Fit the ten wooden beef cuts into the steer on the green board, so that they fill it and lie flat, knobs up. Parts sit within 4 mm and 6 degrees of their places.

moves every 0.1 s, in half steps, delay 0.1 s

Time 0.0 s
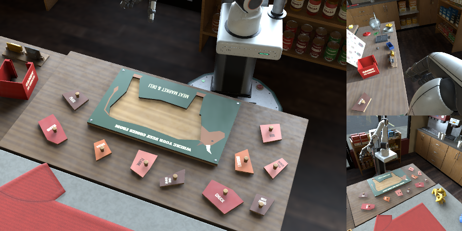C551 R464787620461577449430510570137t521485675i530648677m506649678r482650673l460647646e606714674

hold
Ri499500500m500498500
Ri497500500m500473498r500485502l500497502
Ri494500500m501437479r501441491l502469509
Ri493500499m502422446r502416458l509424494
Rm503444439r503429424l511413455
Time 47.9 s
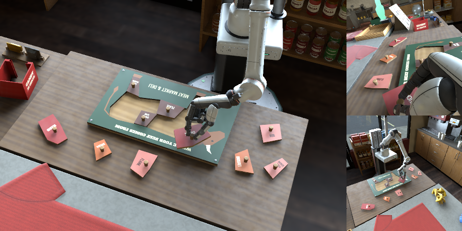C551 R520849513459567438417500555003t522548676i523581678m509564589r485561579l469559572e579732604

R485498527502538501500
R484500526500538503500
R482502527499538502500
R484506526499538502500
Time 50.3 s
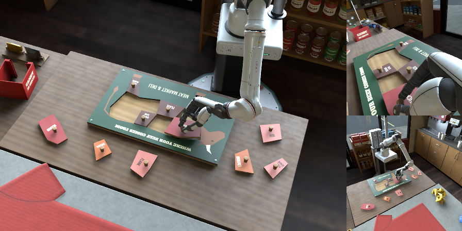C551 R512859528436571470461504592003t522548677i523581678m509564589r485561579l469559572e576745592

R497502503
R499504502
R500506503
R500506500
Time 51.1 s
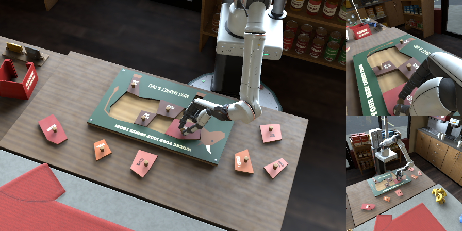C551 R512861527437571470461503592003t522548677i523581678m509564589r485561579l469559572e575747590

hold
Rt501511497i502489496
R499496502t500504499i500496499
R499494502t500499500i500501500
R500490503i500501500
R506476502t501498500i500502500
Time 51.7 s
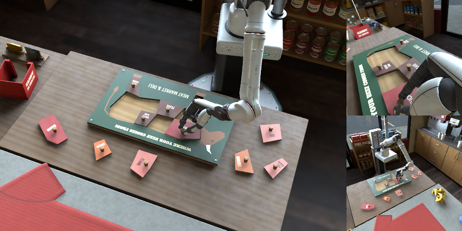C551 R512861527437571470461503592005t521547677i522582679m509564589r485561579l469559572e575746591

R514460502497496500500t500498500i499503500
R531460497500484500500t500494500i499508500m500498504r500498503l501498503
R546474492500474500500t500490500i499512500m500499505r500499505l500498505
R555486484500468500500t500487500i499515500m500498511r501496507l501497508
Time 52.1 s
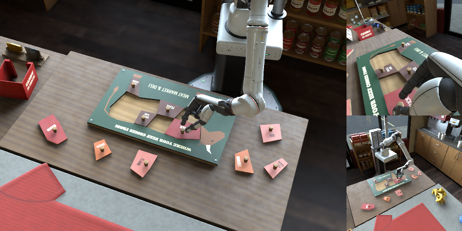C551 R516854527438571466455504589009t521544677i522585678m509564590r486560580l469559573e578741595

R555494481502466501500t500491500m500500507r500498508l501498507
R555498481502466501500t500496500m499501506r500500506l501500504
R557498482500464500500m499500503r500500506l501500502
R555498484498464499500m500500503r500500503l500500503
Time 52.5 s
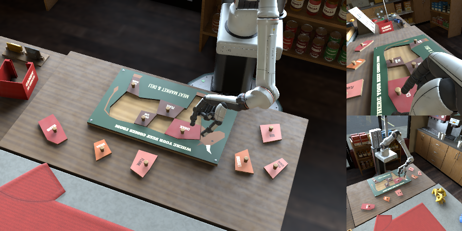C551 R529853522448571453435503576027t521533677i521600678m509563600r486557589l469556581e584736600

R554498483498464499500m500500503r500500503
R555498481500464500500m500500503r500500502l500500502
R555498481499464502500
R555498481499464502500m500500502
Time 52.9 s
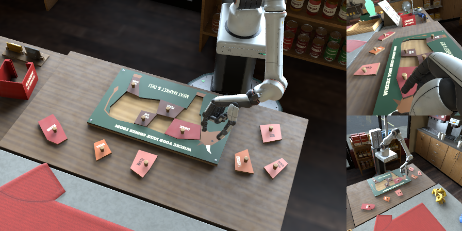C551 R542853517462571440417502555028t521533677i521601678m509562603r486557593l469556584e588731604

R552498481500466500500
R552498481498466499500m500500501
R554498480498464499500
R554498480500464500500
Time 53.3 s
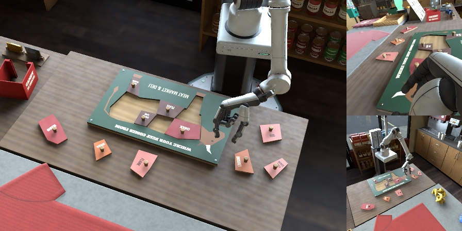C551 R555853512478570432405501532028t521533677i521601678m509562605r486557594l469556584e591729608

R551498480500464500500
R551498480498464499500
R553496477498464499500
R555496478498464499500
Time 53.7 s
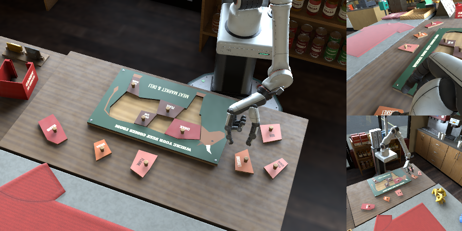C551 R568853506497570429400501505027t521533677i521601678m509562605r486557594l469556584e592727611

R553498477498464499500
R551500477498464499500
R551500477498464499500
R551502477498464499500
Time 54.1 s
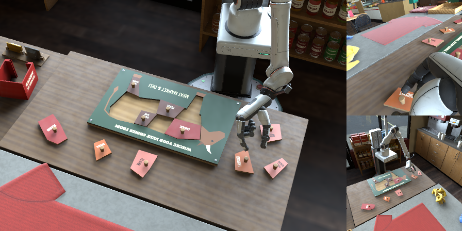C551 R581853501516570430402500478027t521533677i521601678m509562605r486557594l469556584e592726612

R546506479498468499500
R537512481498474499500
R526514488498480499500
R514512493498488499500
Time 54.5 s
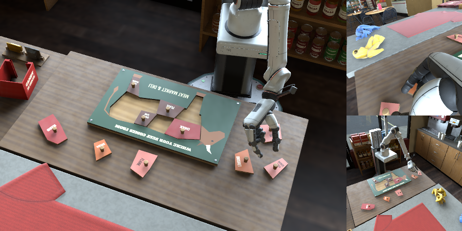C551 R593855497531570436410500456027t521533677i521601678m509562605r486557594l469556584e591727610

R503508497
hold
hold
hold
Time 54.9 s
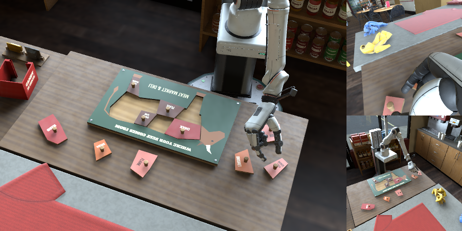C551 R595858496535570437413500452027t521533677i521601678m509562605r486557594l469556584e591729608

hold
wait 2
R507504488t500505500i500493500
R515512473
R517520467t500505500i500493500
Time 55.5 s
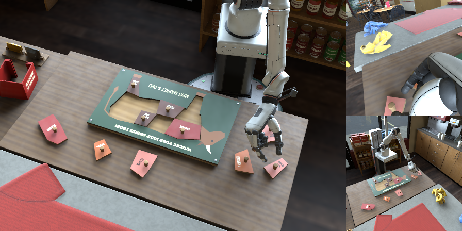C551 R596858494535569437412500452024t521535677i521597679m509562605r486557594l469556584e591730607

R515524473t500504500i500493500
R509520484t500504500i500493500
R504514493t500504500i501493500
R501506498t500505500i501493500
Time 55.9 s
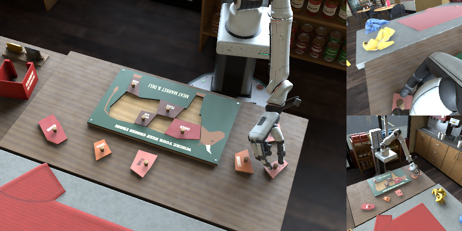C551 R599863488535569437412500452014t522540677i522589679m509562605r486557594l469556584e593735601

Rt500505500i501493500
Rt500505500i501493500
Rt500505500i501493500
Rt500501500i500497499
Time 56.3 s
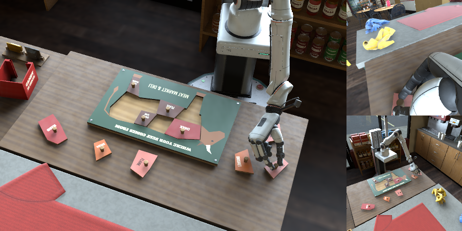C551 R599864488535569437412500452005t522545677i523582679m509562605r486557594l469556584e594736600

Rt500506498i501492497m500500499r500500498l501500499
R499498502t501512496i502487495m500499495r500500496l501501496
Rt501517495i502485494r500500496
R499494502t501516495m500500495r500500496l501501496
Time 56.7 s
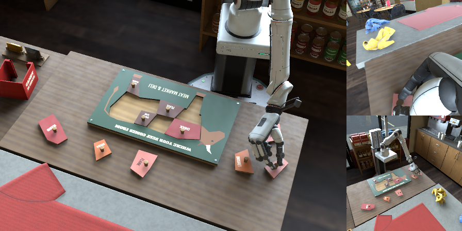C551 R599864488535569437412500452003t522546677i523579678m509562602r486557591l470556582e594736600

R499474502i502485495m500500495r500500496l501501497
R496452505r500500496l501501497
R482436519500496500500m500500496r500501496l500501497
R464432533500492500500t502515496i503484494m500500496r500501496l500500497
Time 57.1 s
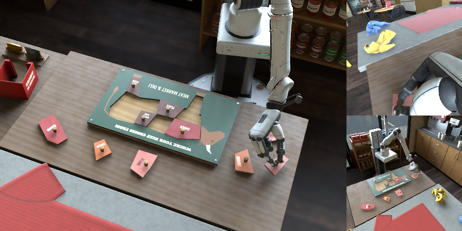C551 R599857489535569437413500451003t521547676i523580679m509562597r486557587l470558578e593733604

R449450546500490500500m500500496r499501496l500501497
R441474555500488500500m500500496r499501496l500501497
R440492559500488497500i502485495m500501496l500501497
R441496558500488497500r500502498l500501498
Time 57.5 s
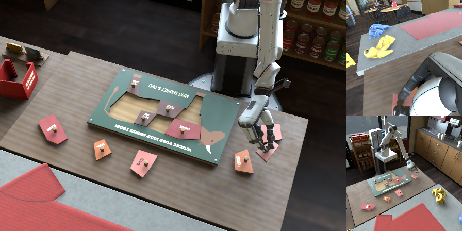C551 R588849499539570440417500445003t521546676i523579678m509562592r486558582l469559574e586723615

R442498556500488500500
R441498558500486500500m500501498r500502499
R441498558498486499500
R440500559498488499500
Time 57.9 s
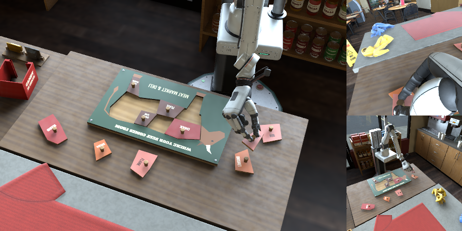C551 R575849511545569444422500437004t521546676i523579678m509564589r486560580l469560572e577720621

R440500559500488500500
R440498559501486498500
R440498559501486498500
R439500563500486500500
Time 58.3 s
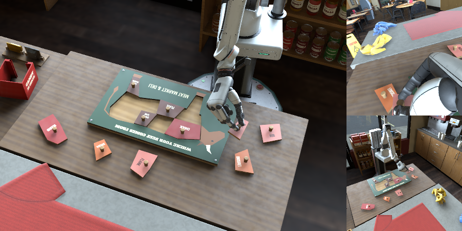C551 R562849524551569448428500430004t521546676i523579678m509564589r486560580l469560572e569718627

R435498565500486500500
R430498567500484500500
R428500570500484500500
R425500573500484500500
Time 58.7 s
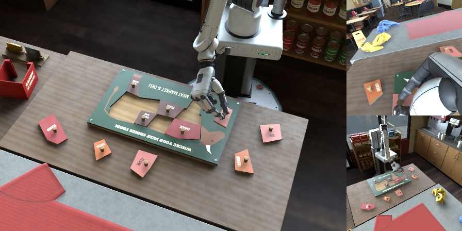C551 R548849539555569454436500423004t521546676i523579678m509564589r486560580l469560572e560717633

R424500572500484500500t503516496r499501499
R426500569501484498500
R430508567501484498500
R433514561500484500500
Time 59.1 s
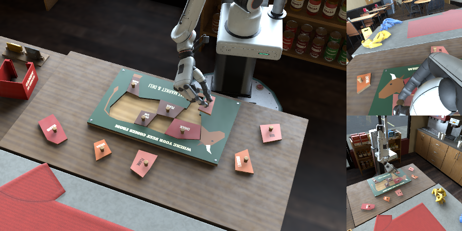C551 R532849555560569460445500417004t521547677i523579679m509564589r485561580l469560572e550719638

R451526545500488500500
R474534525500492500500
R489526509
R496512502
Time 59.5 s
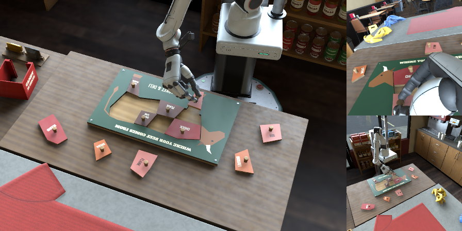C551 R523855564564569465452500413004t521547677i523579679m509564589r485561579l469560572e538724640

hold
R501500498
R501498498502500501500
hold
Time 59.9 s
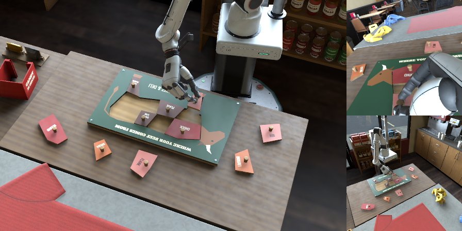C551 R522856564564569465452500412004t521547677i523579679m509564589r485561579l469560572e537725639

hold
R502500501
hold
R503500500
R503500500
hold
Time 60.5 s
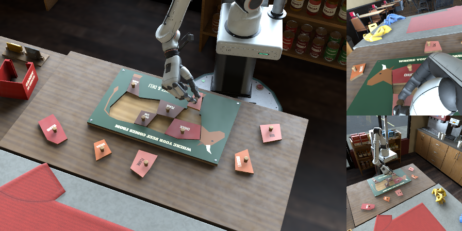C551 R522856564563569465452500412004t521547677i523579679m509564589r485561579l469560572e537725639

hold
R500506500499506502500
R497514500500512503500
R499514502
